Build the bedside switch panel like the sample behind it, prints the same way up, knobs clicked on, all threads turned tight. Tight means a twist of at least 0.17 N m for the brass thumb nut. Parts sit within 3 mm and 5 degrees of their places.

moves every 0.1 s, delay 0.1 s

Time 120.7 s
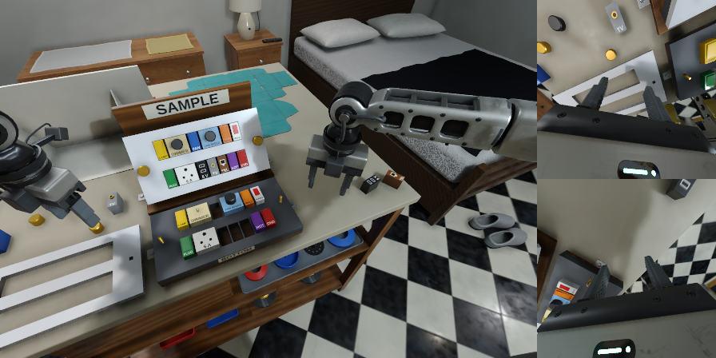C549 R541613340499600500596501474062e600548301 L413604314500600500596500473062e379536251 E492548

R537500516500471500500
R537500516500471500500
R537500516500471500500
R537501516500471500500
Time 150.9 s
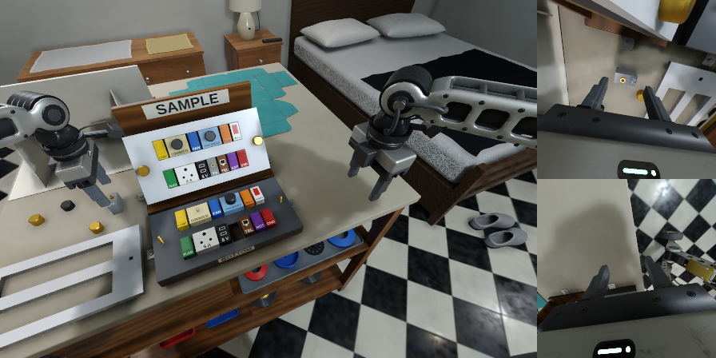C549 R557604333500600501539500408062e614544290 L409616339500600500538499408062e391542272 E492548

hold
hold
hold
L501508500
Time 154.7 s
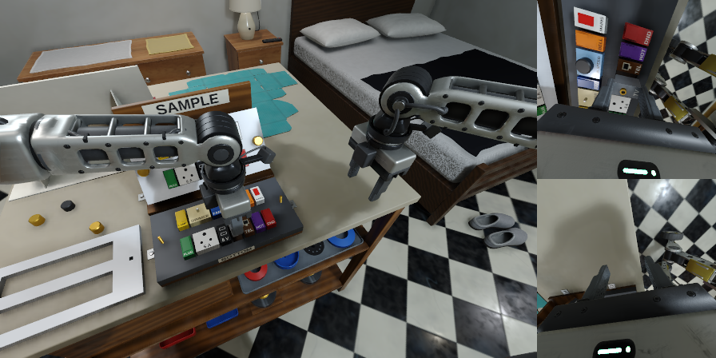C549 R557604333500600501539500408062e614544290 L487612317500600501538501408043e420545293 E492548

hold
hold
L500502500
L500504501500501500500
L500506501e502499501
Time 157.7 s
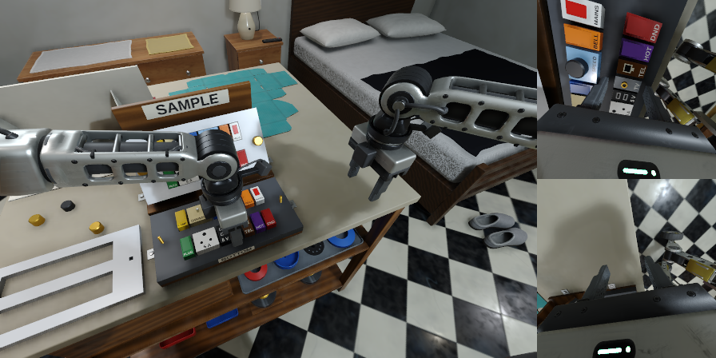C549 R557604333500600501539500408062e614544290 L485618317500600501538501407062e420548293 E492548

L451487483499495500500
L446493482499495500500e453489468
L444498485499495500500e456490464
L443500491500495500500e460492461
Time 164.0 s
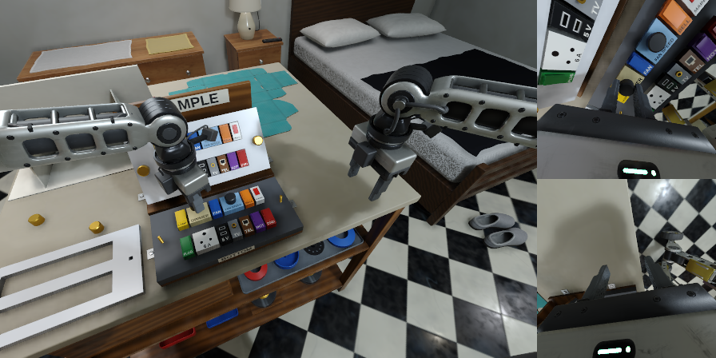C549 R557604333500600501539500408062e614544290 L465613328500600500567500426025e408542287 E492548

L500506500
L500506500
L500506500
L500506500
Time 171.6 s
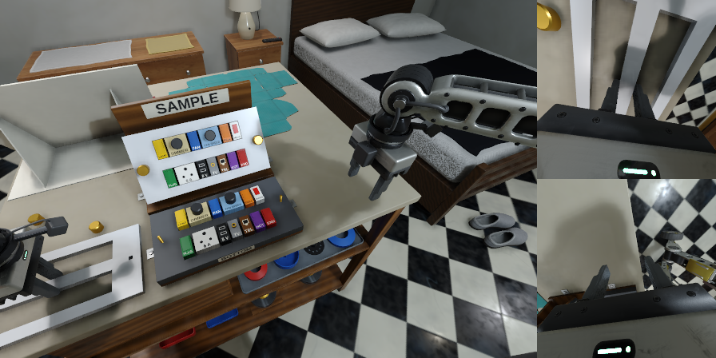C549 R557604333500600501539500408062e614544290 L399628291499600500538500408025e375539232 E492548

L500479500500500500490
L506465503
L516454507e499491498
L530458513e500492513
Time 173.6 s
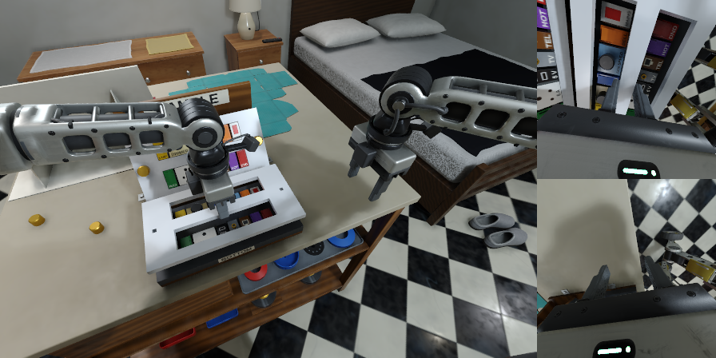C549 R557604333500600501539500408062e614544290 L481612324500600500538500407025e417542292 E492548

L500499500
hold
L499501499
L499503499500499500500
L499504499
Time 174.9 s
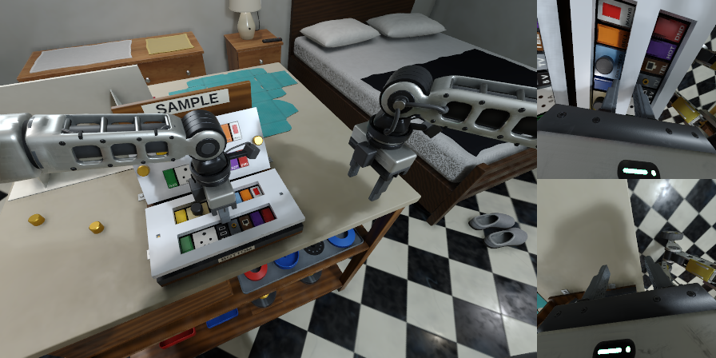C549 R557604333500600501539500408062e614544290 L480617324500600500538500408025e418544292 E492548

L500505500
L499506499
L500499500
hold
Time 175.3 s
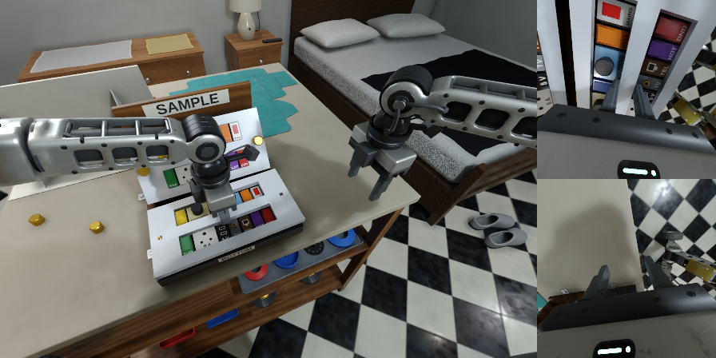C549 R557604333500600501539501408062e614544290 L480618324501600501538501408025e417545292 E492548

hold
hold
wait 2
L500499499
L501500498500499500500
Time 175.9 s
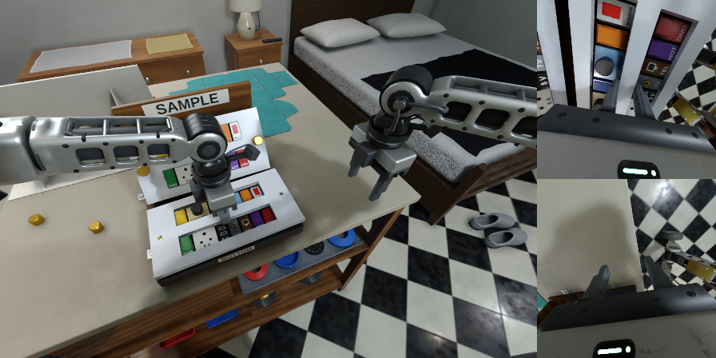C549 R557604333500600501539500408062e614544290 L480618324500600500538500408025e418545292 E492548

L502500498499498501500
L501501499499499501500
hold
L498500500500500500500
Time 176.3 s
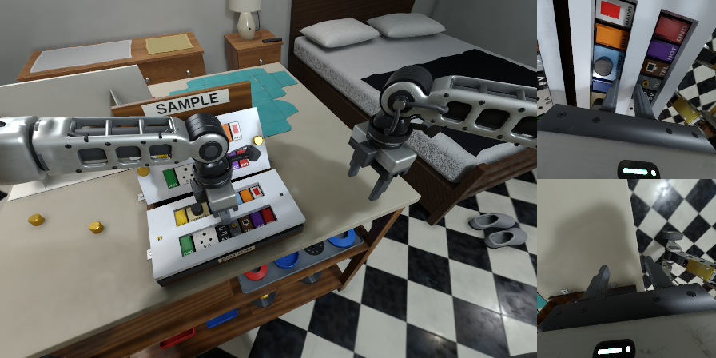C549 R557604333500600501539500408062e614544290 L481618324499600500539500408025e419545292 E492548

L497500501500501500500
L497500502
hold
L500499500500500501500
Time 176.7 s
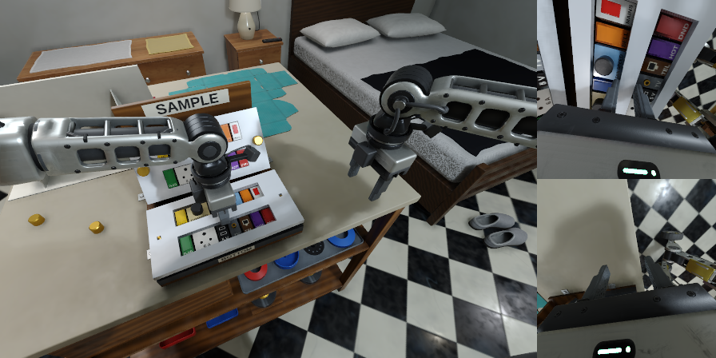C549 R557604333500600501539500408062e614544290 L480618324499600500538500408025e418545292 E492548

L501500500500499501500
L501501500499499502500
L501503500
hold
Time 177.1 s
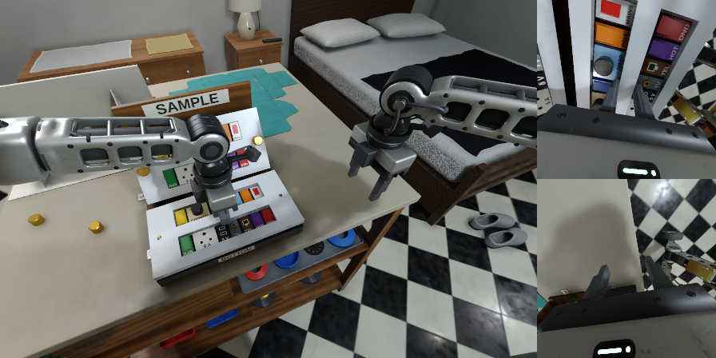C549 R557604333500600501539500408062e614544290 L480618324498600499539500408025e419545293 E492548

hold
L500499500500500500510
L500500500500500500505
hold
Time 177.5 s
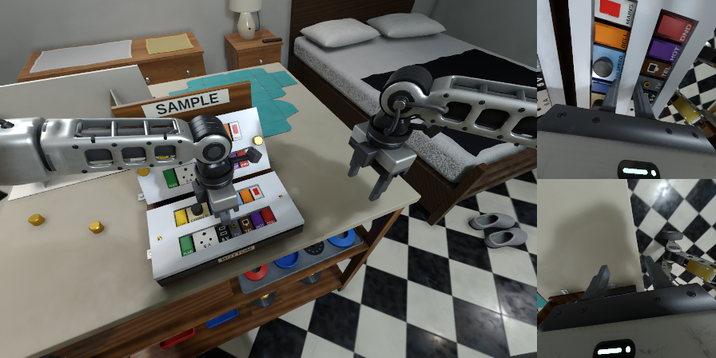C549 R557604333500600501539500408062e614544290 L480619324497600498539500408034e420545293 E492548

hold
hold
L500495500
L500487500
L500481500
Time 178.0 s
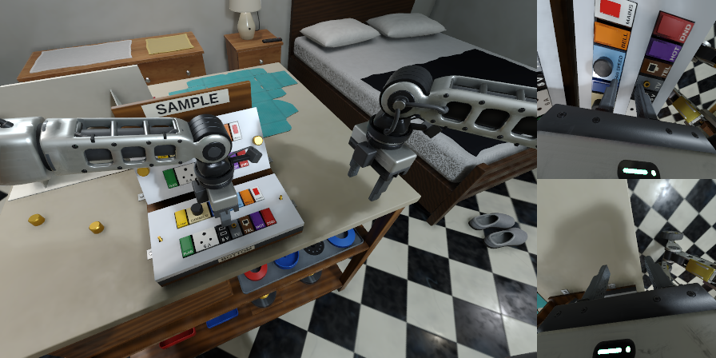C549 R557604333500600501539500408062e614544290 L480618324497600499539500408030e420545293 E492548

L500480500
L500485500
hold
L500499500
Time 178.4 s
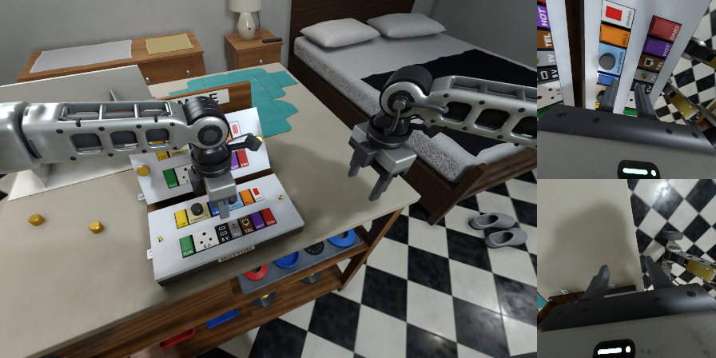C549 R557604333500600501539500408062e614544290 L480611324497600499539500408030e418542293 E492548

hold
L500500500500500500515
R505500501 L491500499
R512500502 L478501498500498500500
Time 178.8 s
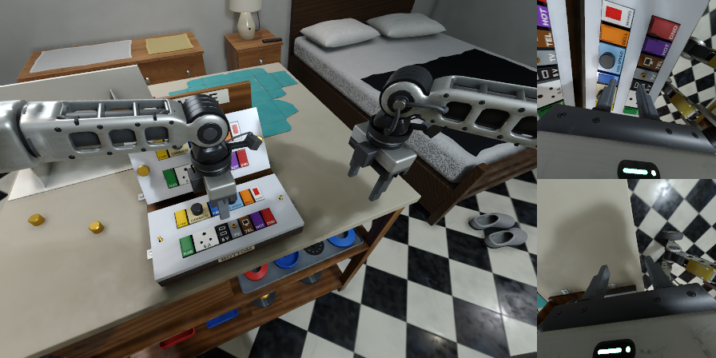C549 R557604333500600501539500408062e614544290 L480610324497600498539500408045e418542293 E492548

R521499503 L462501496500496500500e470494484
R528499503 L449502494500496500500
R529499503 L442501494500495499500
R523500503499500500500 L440502493500495499500
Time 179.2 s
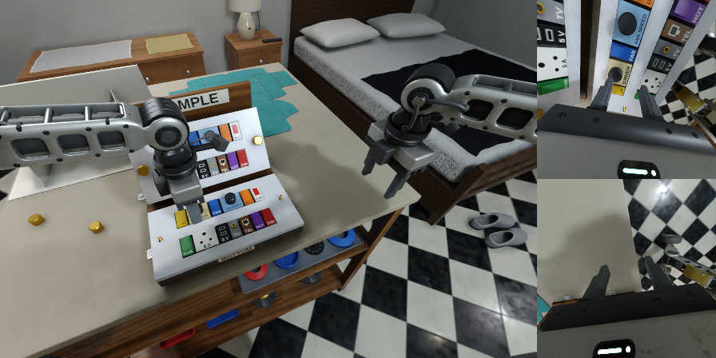C549 R566604334500600501539500408062e618543286 L462611322497600499543500410045e407540287 E492548

R514500503 L439502494500495500500
L439502496500495500500
R501500500 L440501498500495500500e474494467
L440501501500495500500e479494470
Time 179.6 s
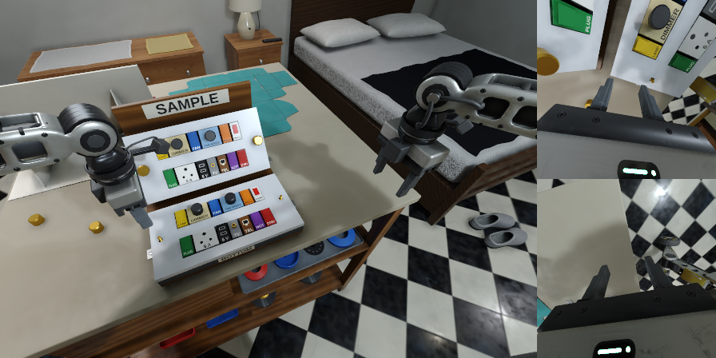C549 R571604335500600500539500408062e620542283 L437612320499600499550500413045e391540272 E492548

L440501504501494500500e483495473
L439502506501494500500
L440501508500495500500
L440501509500495500500
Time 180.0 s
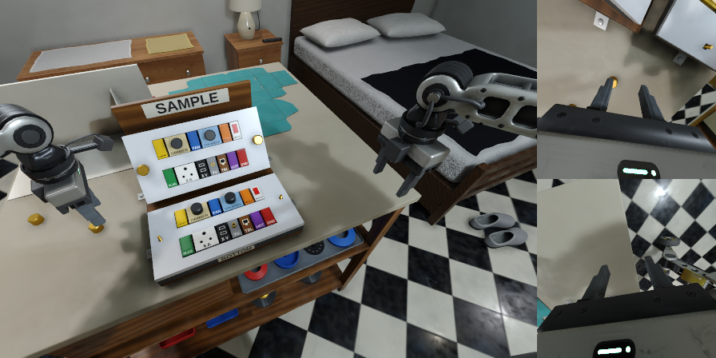C549 R571603335500600500539500408062e620542283 L411612322499600500557500418045e383537260 E492548

L440501509500495500500
L440501509501495500500
L440502509501495500500
L441503510501495500500e505502511
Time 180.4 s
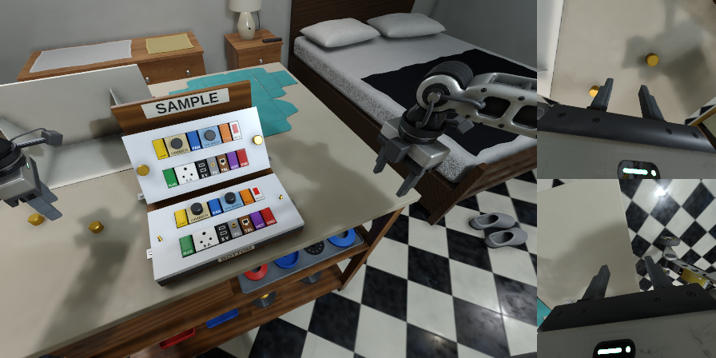C549 R571603335500600500539500408062e620542283 L385612326500600500563500422045e382538257 E492548

L450507508500496501500
L463511506500497501500
L479510503
L491505502
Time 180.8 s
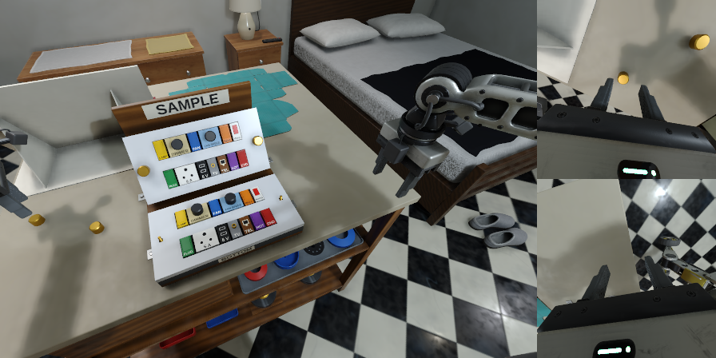C549 R571604335500600500539500408062e620542283 L367616329500600500567499426045e384541262 E492548

hold
hold
L501501500
L500507499500499500500
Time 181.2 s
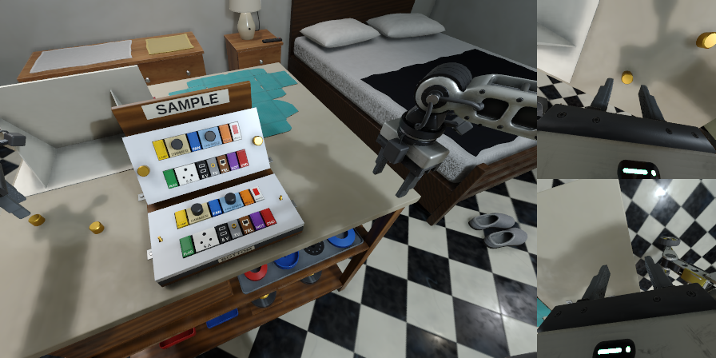C549 R571604335500600500539500408062e620542283 L365617330500600500567500426045e385542263 E492548

L500515498
L500521498
L500523499
L500520500501500501500
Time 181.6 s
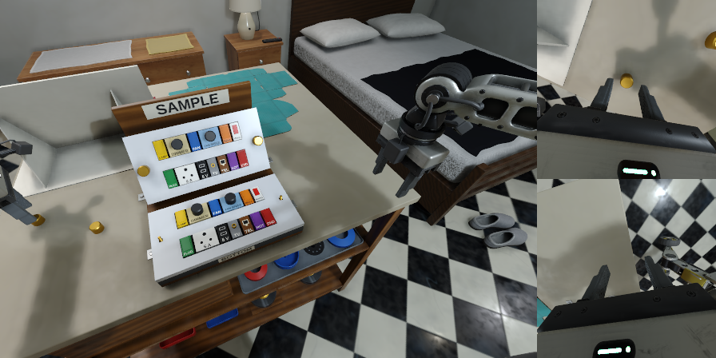C549 R571604335500600500539500408062e620542283 L365623329500600500568500426045e386545264 E492548

L500516500
hold
L500503500
hold
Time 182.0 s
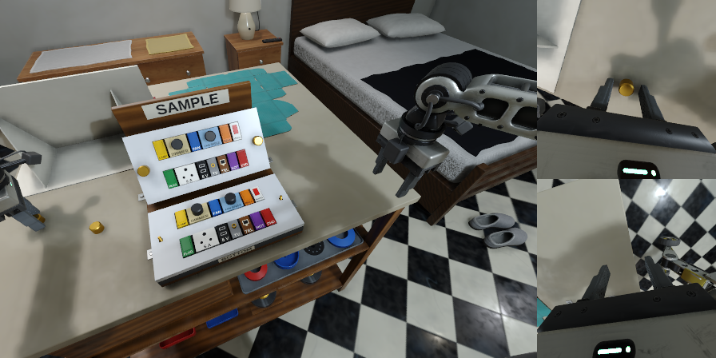C549 R571604335500600500539500408062e620542283 L365629329499600501568501426045e387548265 E492548

hold
L500500500500500500460
L500500500500500500460
L500500500500500500472
hold
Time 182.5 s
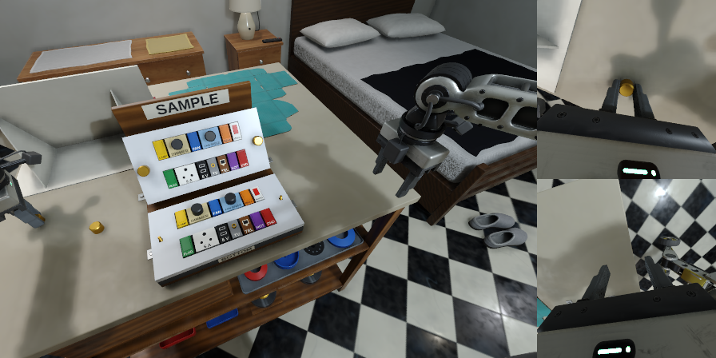C549 R571604335500600500539500408062e620542283 L365629329499600501568501426024e387548265 E492548

L500497500
L502486500
L506472500
L519461498e488476486
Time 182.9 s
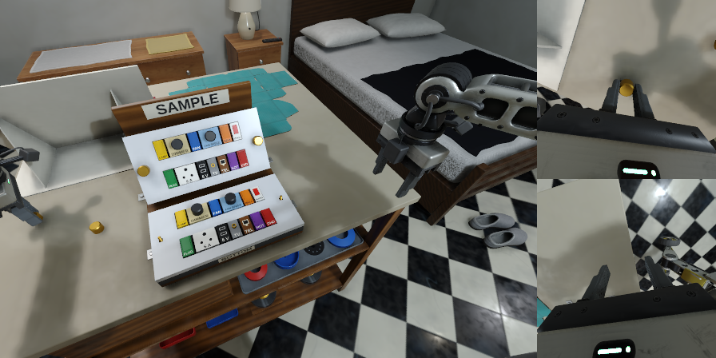C549 R571604335500600500539500408062e620542283 L366625329499600501568501426024e387547264 E492548

L534458496499500499500
L549469494
L558484494
L562494493
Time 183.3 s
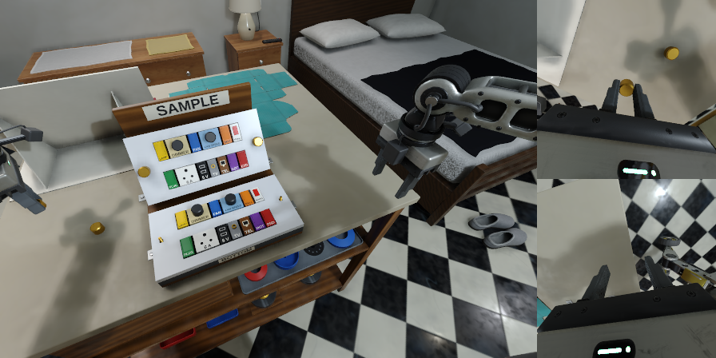C549 R571605335500600500539500408062e620542283 L382611327499600500568501426024e382539258 E492548

L564498493
L564500493e504497510
L564501494
L563500494
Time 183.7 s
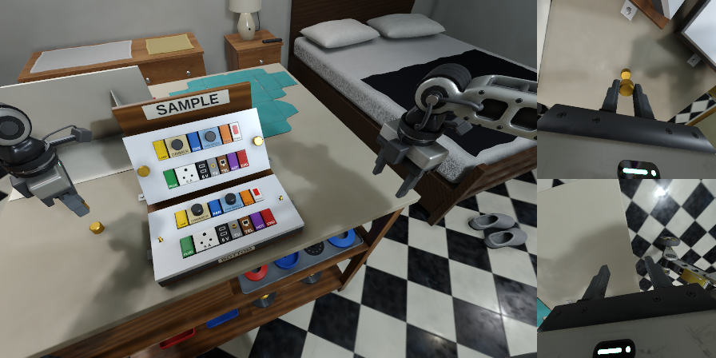C549 R571604335500600500539500408062e620542283 L409610324499600500568501426024e382537258 E492548

L563499495
L563500497
L564500500e523501533
L564500503
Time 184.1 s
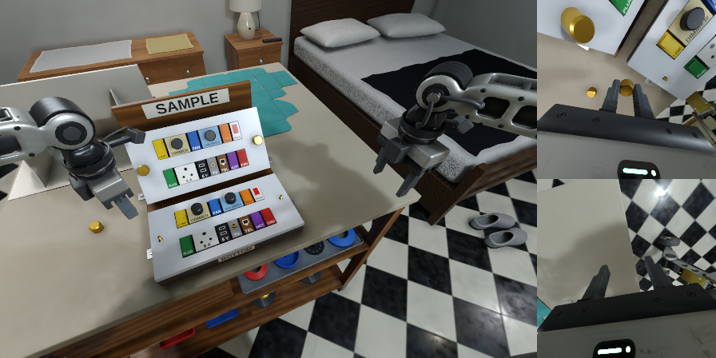C549 R571603335500600500539500408062e620542283 L435610322500600500568500426024e388538268 E492548

L563500507
L562500511
L561500514
L561500515e548504532
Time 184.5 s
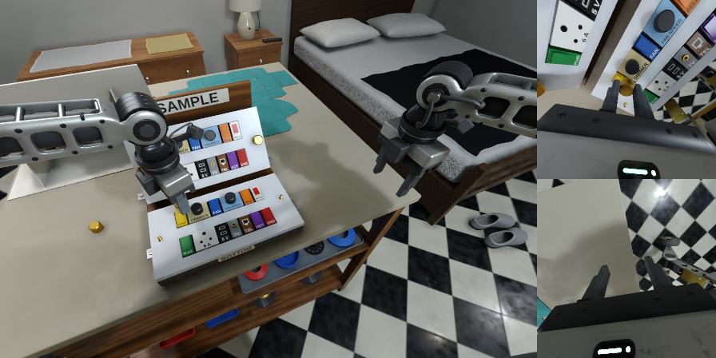C549 R571603335500600500539500408062e620542283 L462609325500600500568500426024e402539283 E492548

L561500515e550501528
L561500516500500499500e553501524
L562500516
L562501515
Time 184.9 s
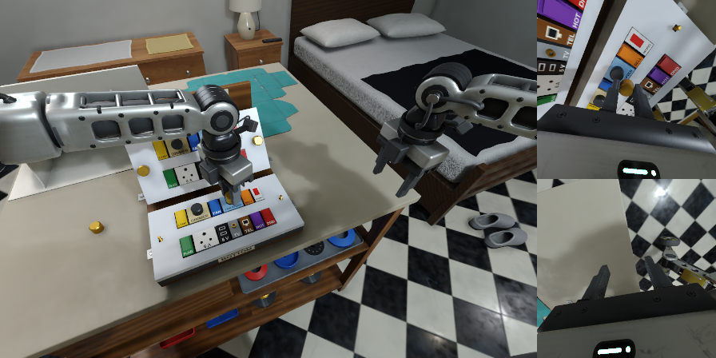C549 R571604335500600500539500408062e620542283 L488610332500600499568500427024e424541295 E492548

L559503514
L546506512
L532510508
L515507505
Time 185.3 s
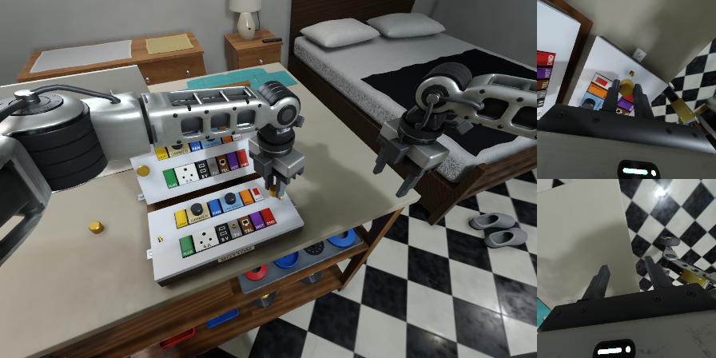C549 R571604335500600500539500408062e620542283 L510612337500600499568499427024e448544299 E492548

L504503502
L499500501
hold
hold
L500502500
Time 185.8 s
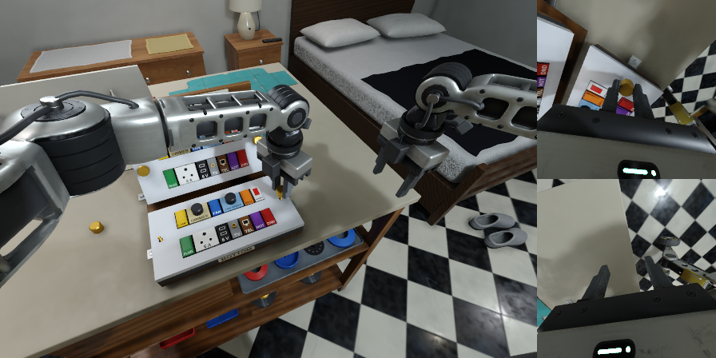C549 R571604335500600500539500408062e620542283 L513613338500600500568500426024e453546299 E492548

L500505500
L500506500
L500506500
L500506500
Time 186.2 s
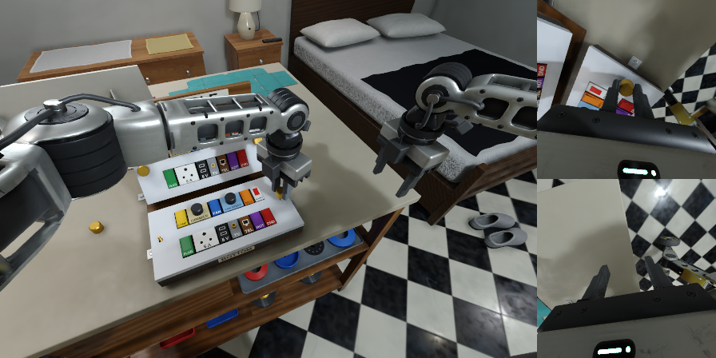C549 R571604335500600500539500408062e620542283 L513615338500600500568500427024e453547299 E492548

L500506500
L500506500
L500504501
hold
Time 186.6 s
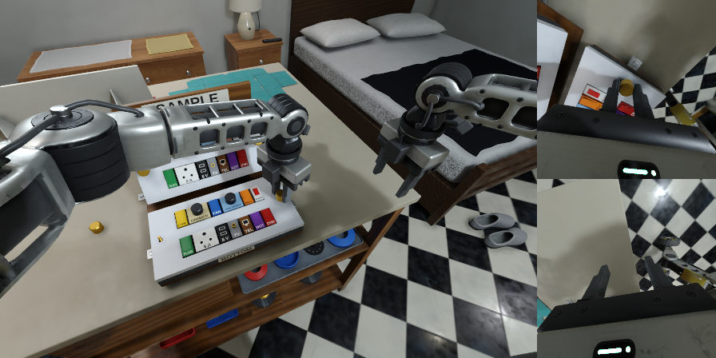C549 R571604335500600500539500408062e620542283 L513617337500600500568499426024e454548299 E492548

hold
L500500501
hold
hold
hold
L500500500
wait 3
L500500500500500500521
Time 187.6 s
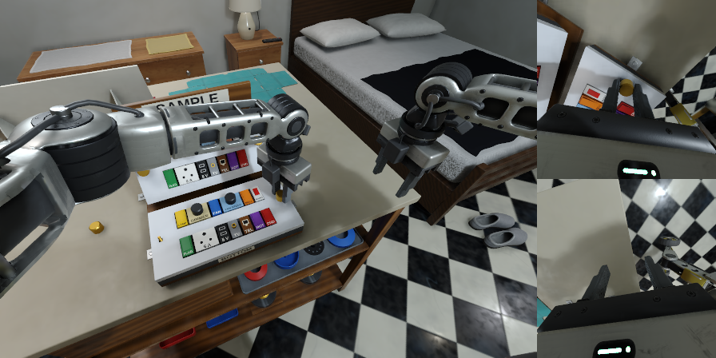C549 R571604335500600500539500408062e620542283 L513617337500600500568499426024e454548299 E492548

hold
hold
hold
hold
L496492500
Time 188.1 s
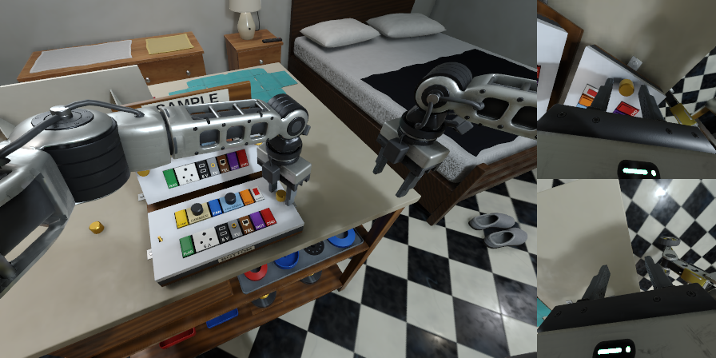C549 R571604335500600500539500408062e620542283 L513617337500600500568499426045e454548299 E492548

L490481500
L473478498500494500500
L454482494500485500500
L442489493500479500500e441491493
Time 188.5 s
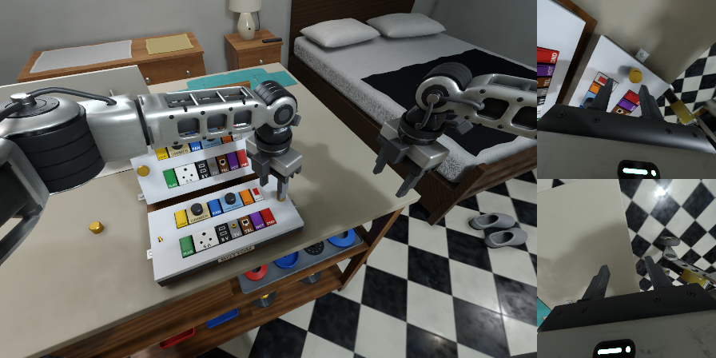C549 R571604335500600500539500408062e620542283 L505610337500600500572500431045e447545299 E492548

L439495492500477500500e442492488
L438500491499477501500
L438501491499477501500
L438500492500477500500
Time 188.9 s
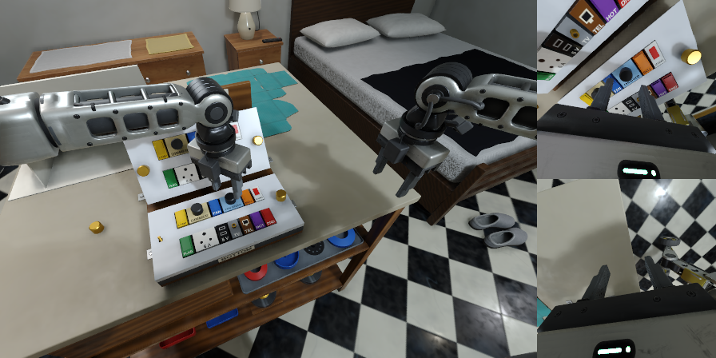C549 R571604335500600500539500408062e620542283 L479608333500600500591500458045e423542295 E492548

L439500492500477500500e453496472
L439501492500483500500e459496471
L439500492499491501500e463494470
L438500492
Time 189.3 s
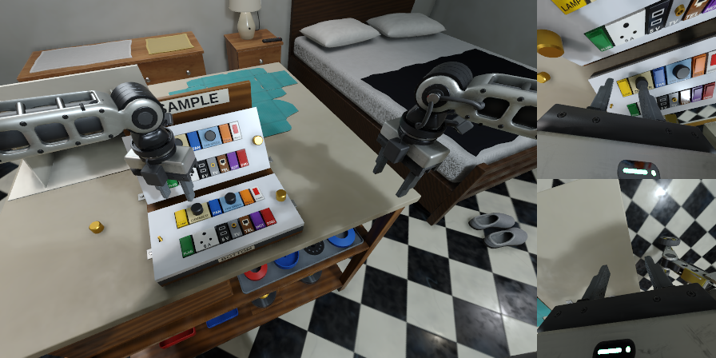C549 R571604335500600500539500408062e620542283 L453609330500600501599500485045e403541283 E492548

L438500492
L439500492500500500500
L439500492
L439504492
